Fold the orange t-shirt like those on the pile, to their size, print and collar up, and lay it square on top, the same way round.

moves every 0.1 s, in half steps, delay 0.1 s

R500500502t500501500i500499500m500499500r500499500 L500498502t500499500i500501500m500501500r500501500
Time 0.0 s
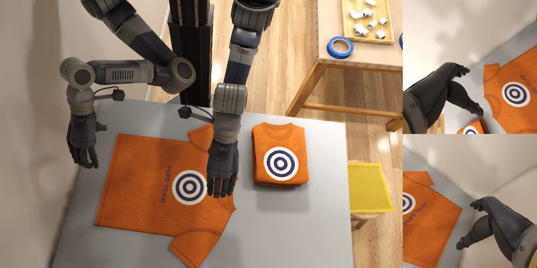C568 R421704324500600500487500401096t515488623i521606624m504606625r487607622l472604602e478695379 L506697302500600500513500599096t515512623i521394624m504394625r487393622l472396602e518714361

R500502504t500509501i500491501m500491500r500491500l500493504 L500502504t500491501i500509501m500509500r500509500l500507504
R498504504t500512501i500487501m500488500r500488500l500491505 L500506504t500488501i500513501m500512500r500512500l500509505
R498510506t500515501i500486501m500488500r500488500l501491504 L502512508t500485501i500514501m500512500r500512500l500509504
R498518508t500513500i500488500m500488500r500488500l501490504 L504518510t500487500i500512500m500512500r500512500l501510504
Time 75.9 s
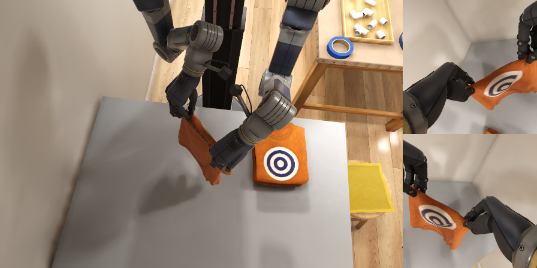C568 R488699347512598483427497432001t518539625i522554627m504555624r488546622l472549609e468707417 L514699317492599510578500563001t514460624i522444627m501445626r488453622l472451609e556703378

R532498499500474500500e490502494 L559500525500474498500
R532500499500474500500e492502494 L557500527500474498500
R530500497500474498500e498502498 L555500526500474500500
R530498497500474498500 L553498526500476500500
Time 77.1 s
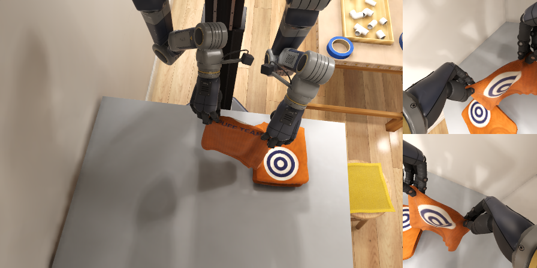C568 R509699345519598491472497404000t519539625i522555627m504554624r488546622l472549609e470706415 L546699331488599505535500594000t513460623i522444627m501444626r488453622l472451609e562707401

R516500501500490500500t503546472 L521498515500488500500
R514498501500490500500 L517500513500490500500
R510498500500492500500 L514500511500494500500
R506500500500494500500 L510498508500496500500
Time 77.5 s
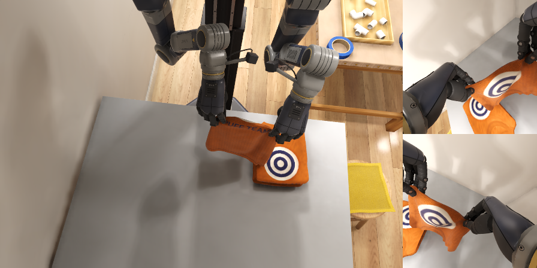C568 R513699344519598493480497402000t519540625i522555627m504554624r488546622l472549609e472706414 L551699333488599504528500596000t512460623i522444627m501444626r488453622l472451609e562707405

hold
L500500502500498500500
hold
R500498504 L500498504
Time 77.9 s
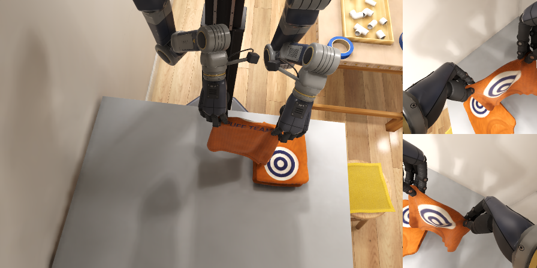C568 R513699344519598493481497402000t519540625i522555627m504554624r488546622l472549609e472706414 L552700334488599504526500597000t512460623i522444627m501444626r488453622l472451609e562707406

hold
hold
hold
hold
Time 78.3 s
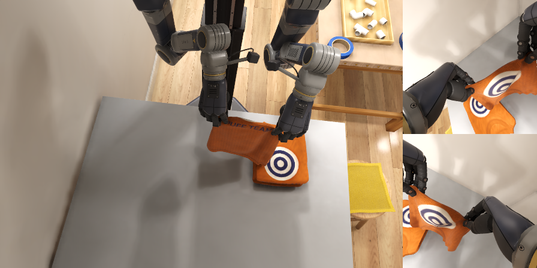C568 R513699344519598493481497402000t519540625i522555627m504554624r488546622l472549609e472706414 L552699334488599504526500597000t512460623i522444627m501444626r488453622l472451609e562707406

hold
hold
hold
hold
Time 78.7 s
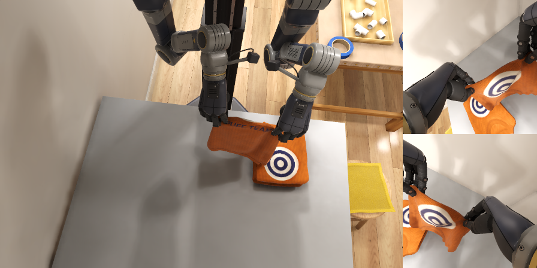C568 R513699344519598493481497402000t519540625i522555627m504554624r488546622l472549609e472706414 L552699334488599504526500597000t512460623i522444627m501444626r488453622l472451609e562707406

hold
hold
hold
hold
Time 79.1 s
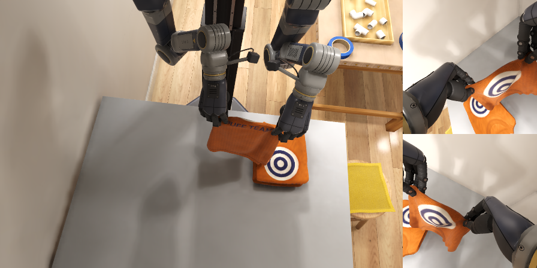C568 R513699344519598493481497402000t519540625i522555627m504554624r488546622l472549609e472706414 L552699334488599504526500597000t512460623i522444627m501444626r488453622l472451609e562707406

hold
hold
B496501502
B487505507
B475510514
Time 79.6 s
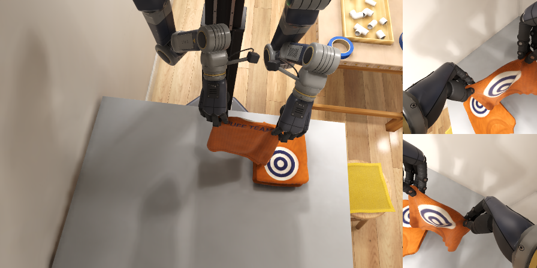C568 R514699345519598494482497402000t519540625i522555627m504554624r488546622l472549609e473706416 L553700335488599504525499597000t512460623i522444627m501444626r488453622l472451609e564707408

B463514521
B453516526
B446519530
B443520532
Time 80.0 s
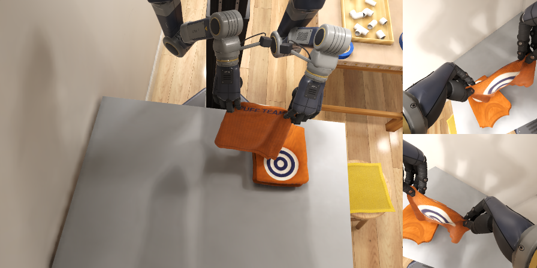C568 R528699362520598495489497401000t519540625i522555627m504554624r488546622l472549609e483706432 L568699355487599503519500598000t512460623i522445627m501444626r488453622l472451609e574707432

B444519532
B447518529
B453516526
B462513522
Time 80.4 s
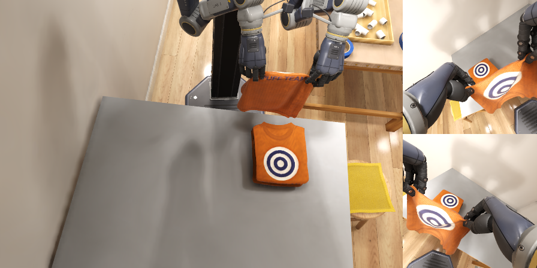C568 R546699388520598496498497400000t519540625i522555627m504554624r488546622l472549609e494706452 L586699385487599501509500600000t512460623i522445627m501444626r488453622l472451609e584707459

B473510516
B485506508
hold
hold
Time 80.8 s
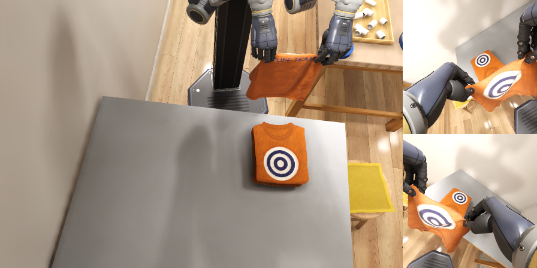C568 R553699400520598497502496400000t519540625i522555627m504554624r488546622l472549609e497706459 L592699398487599500505500600000t512460623i522445627m501444626r488453622l472451609e587707469

hold
hold
hold
hold
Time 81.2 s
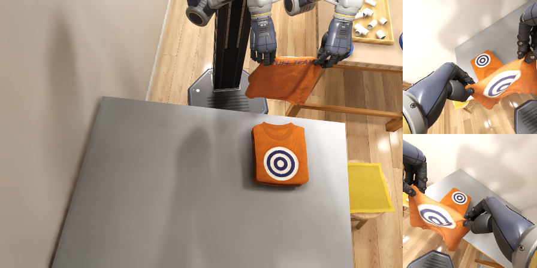C568 R552699398520598498502497400000t519540625i522555627m504554624r488546622l472549609e497706458 L592700396487599501505499600000t512460623i522445627m501444626r488453622l472451609e587707469

hold
hold
hold
hold
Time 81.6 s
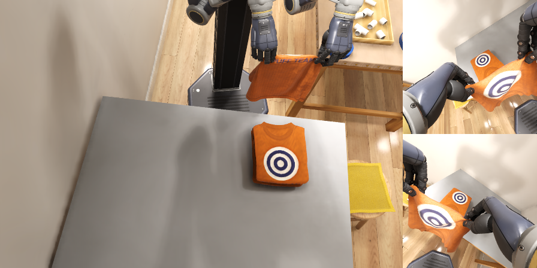C568 R552699399520598497502497400000t519540625i522555627m504554624r488546622l472549609e497706458 L592699397487599501505500600000t512460623i522445627m501444626r488453622l472451609e587707469

hold
hold
hold
hold
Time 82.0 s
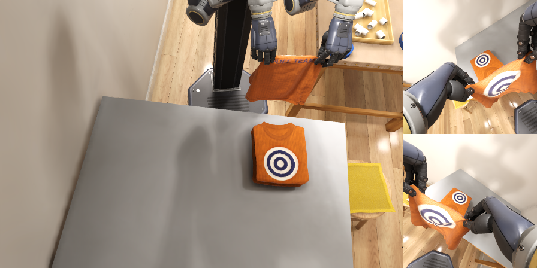C568 R552699398520598497502497400000t519540625i522555627m504554624r488546622l472549609e497706458 L592699397487599501505500600000t512460623i522445627m501444626r488453622l472451609e587707469

hold
hold
hold
hold
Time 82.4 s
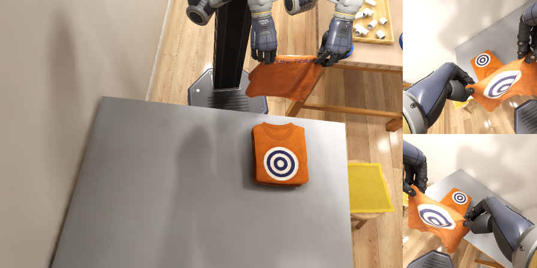C568 R552699398520598497502497400000t519540625i522555627m504554624r488546622l472549609e497706458 L592699397487599501505500600000t512460623i522445627m501444626r488453622l472451609e587707469

hold
hold
hold
hold
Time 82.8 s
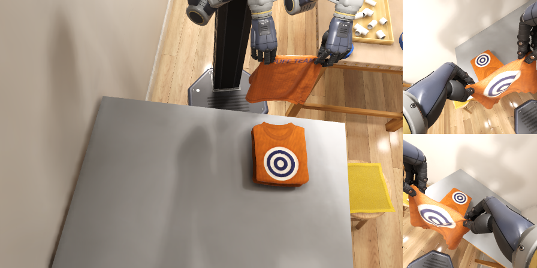C568 R552699398520598497502497400000t519540625i522555627m504554624r488546622l472549609e497706458 L592699397487599501505500600000t512460623i522445627m501444626r488453622l472451609e587707469

hold
hold
hold
hold
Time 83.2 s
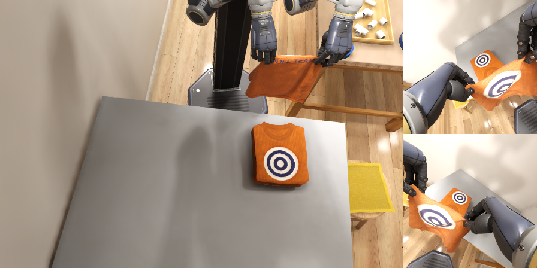C568 R552699398520598497502497400000t519540625i522555627m504554624r488546622l472549609e497706458 L592699397487599501505500600000t512460623i522445627m501444626r488453622l472451609e587707469

hold
hold
hold
hold
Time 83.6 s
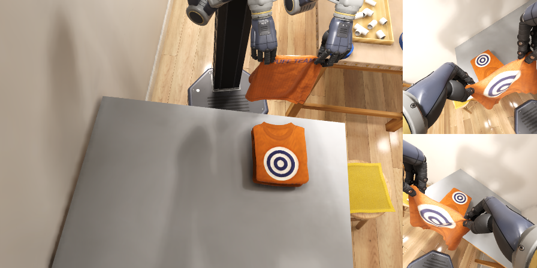C568 R552699398520598497502497400000t519540625i522555627m504554624r488546622l472549609e497706458 L592699397487599501505500600000t512460623i522445627m501444626r488453622l472451609e587707469

hold
R498502502 L500502502
R498506502 L500506502
R500510504 L498510504
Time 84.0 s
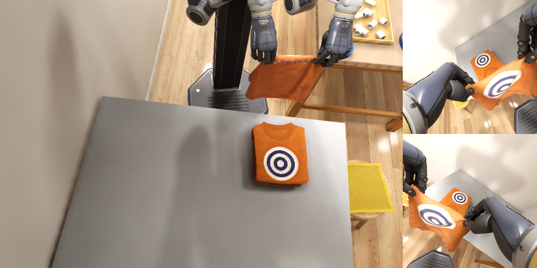C568 R552700398520598497502497400000t519540625i522555627m504554624r488546622l472549609e496706458 L592700397487599501505500600000t512460623i522445627m501444626r488453622l472451609e587707470

R500516504 L498516504
R500522504 L500522504
R498528504 L500528502
R500536502 L500536502
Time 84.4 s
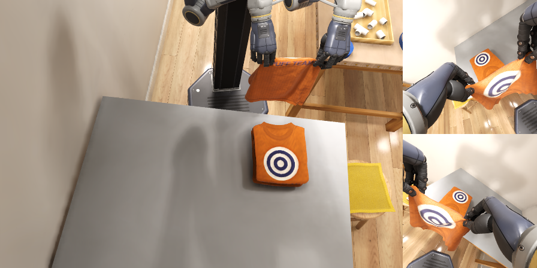C568 R552704399520598497502497400000t519540625i522555627m504554624r488546622l472549609e491707458 L592704397487599501505500600000t512460623i522445627m501444626r488453622l472451609e586706476

R500542502 L500542504
R498546504 L500546504
R498550504 L500548504
R500552504 L500550504
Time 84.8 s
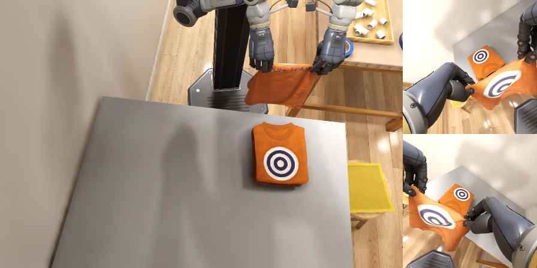C568 R552714399520598497502497400000t519540625i522555627m504554624r488546622l472549609e481707458 L592714397487599501505499600000t512460623i522445627m501444626r488453622l472451609e585703486

R500550504 L500550502
R500550502 L500552502
R500552500502500500500 L500552502500500500500
R500552500 L500550500502500500500
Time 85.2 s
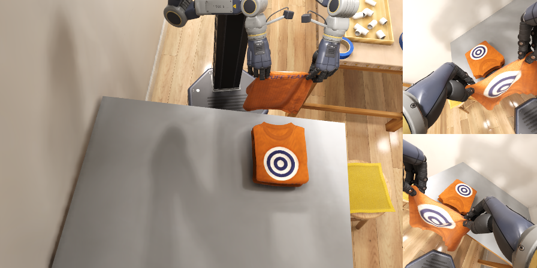C568 R553726399520598498502497400000t519540625i522555627m504554624r488546622l472549609e474706457 L593726397487599501505499600000t512460623i522445627m501444626r488453622l472451609e584701493

R500550502504500500500 L500550500504500500500
R500550500 L500552500504500498500
R500552500504502498500 L500552500504500498500
R498552500506502498500 L500550500506500500500
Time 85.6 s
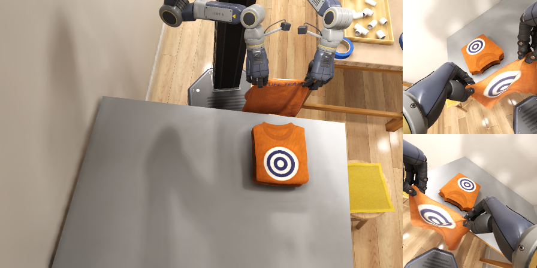C568 R553738399520598500502500400000t519540625i522555627m504554624r488546622l472549609e471706457 L593738397487599504505496600000t512460623i522445627m501444626r488453622l472451609e585700494

R498550498508500500500 L500548498506500500500
R500546494508500500500 L500546494506500498500
R500542492508500498500 L498542492508500498500
R498534490506500498500 L498534490506500500500
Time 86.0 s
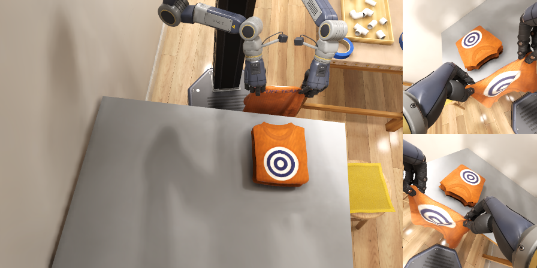C568 R553749398521598506501506400000t519540625i522555627m504554624r488546622l472549609e472706458 L593749396488599510506491599000t512460623i522445627m501444626r488453622l472451609e585702491

R497526488504500500500 L499524488506500500500
R497518486504500500500 L499518486
R497512486504500500500 L499512486502500498500
R498506490 L498506490502500500500
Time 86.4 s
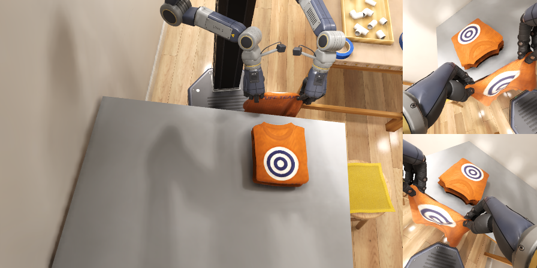C568 R553754395521597510501510400000t519540625i522555627m504554624r488546622l472549609e474706458 L593755393488598514506487599000t512460623i522445627m501444626r488453622l472451609e586704486

R500504496 L498504496502500500500
R498502500
L498498500
hold
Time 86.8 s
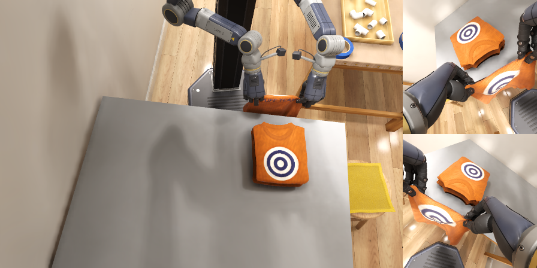C568 R552755394521597510501510401000t519540625i522555627m504554624r488546622l472549609e475707458 L592756392488598515506486599000t512460623i522445627m501444626r488453622l472451609e586704485

hold
hold
hold
R500498502 B504499500
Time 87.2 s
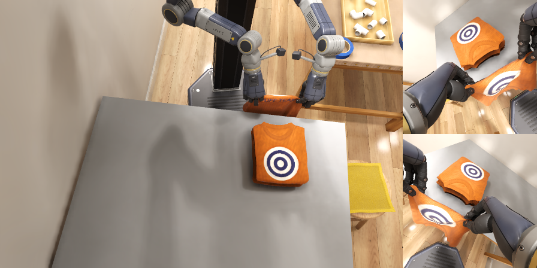C568 R552755393521597510501510401000t519540625i522555627m504554624r488546622l472549609e475707458 L592755391488598515506486599000t512460623i522445627m501444626r488453622l472451609e586704485

B516498500
B530496500
B540495500
B544494500
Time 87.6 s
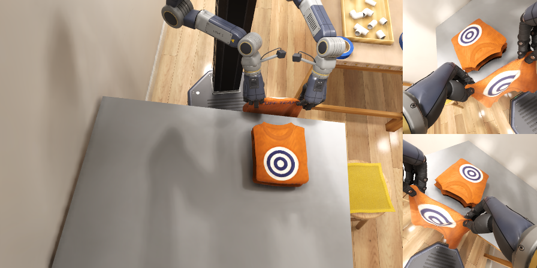C568 R552755386521597509501509400000t519540625i522555627m504554624r488546622l472549609e475707447 L592755384488598514506487599000t512460623i522445627m501444626r488453622l472451609e586704473

B542494500
B532496500
R500496510500500500500 B518498500
hold
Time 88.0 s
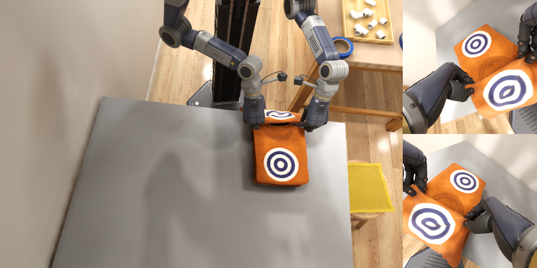C568 R551756366521597511501511401000t519540625i522555627m504554624r488546622l472549609e473707432 L591756364488598516506485599000t512460623i522445627m501444626r488453622l472451609e585704459

hold
hold
hold
hold
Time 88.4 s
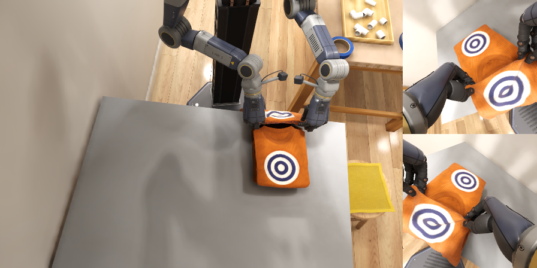C568 R551755369521597510501510401000t519540625i522555627m504554624r488546622l472549609e474707432 L591755367488598514506486599000t512460623i522445627m501444626r488453622l472451609e585704459

hold
hold
hold
hold
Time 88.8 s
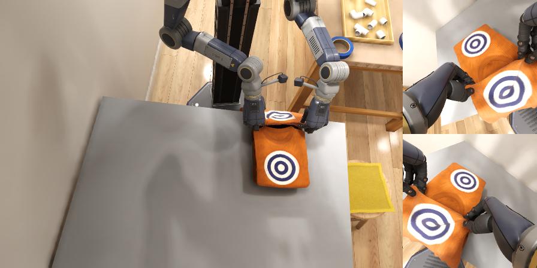C568 R551755367521597511501511401000t519540625i522555627m504554624r488546622l472549609e474707432 L591756365488598515506486599000t512460623i522445627m501444626r488453622l472451609e585704459

hold
hold
hold
hold
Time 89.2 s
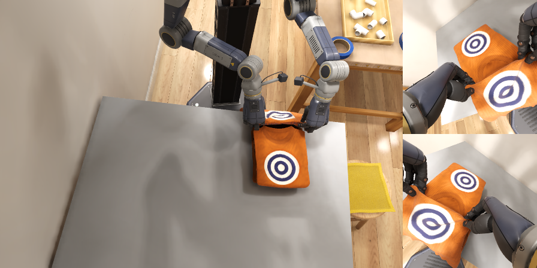C568 R551755368521597511501511401000t519540625i522555627m504554624r488546622l472549609e474707432 L591755365488598515506486599000t512460623i522445627m501444626r488453622l472451609e585704459

hold
hold
hold
hold
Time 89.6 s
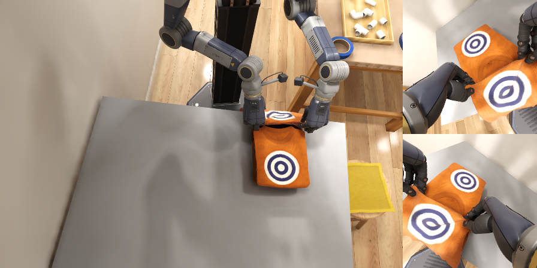C568 R551755368521597511501511401000t519540625i522555627m504554624r488546622l472549609e474707432 L591755366488598515506486599000t512460623i522445627m501444626r488453622l472451609e585704459

hold
hold
hold
hold
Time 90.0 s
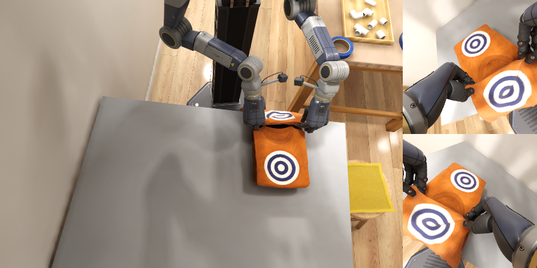C568 R551755368521597511501511401000t519540625i522555627m504554624r488546622l472549609e474707432 L591756365488598515506486599000t512460623i522445627m501444626r488453622l472451609e585704459

hold
hold
B492501500
B478503500
B463505500
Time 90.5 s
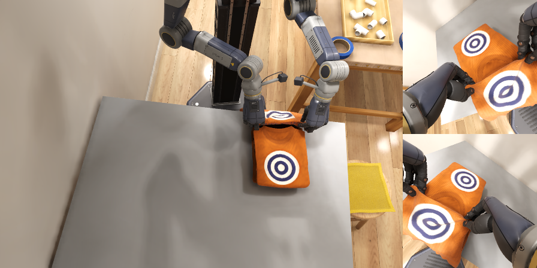C568 R551756370521597511501511401000t519540625i522555627m504554624r488546622l472549609e474707436 L591756368488598515506485599000t512460623i522445627m501444626r488453622l472451609e585704464

B452506500
B449507500
B454506500
B464505500
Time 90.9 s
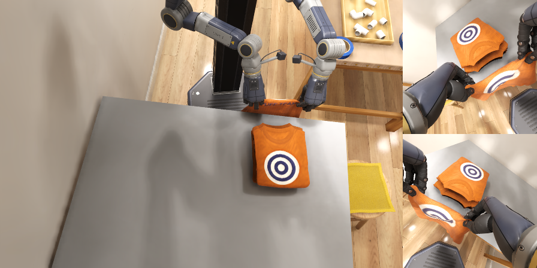C568 R553755395521597510501510400000t519540625i522555627m504554624r488546622l472549609e475707458 L592755393488598514506487599000t512460623i522445627m501444626r488453622l472451609e586704485

B480503499
hold
hold
hold
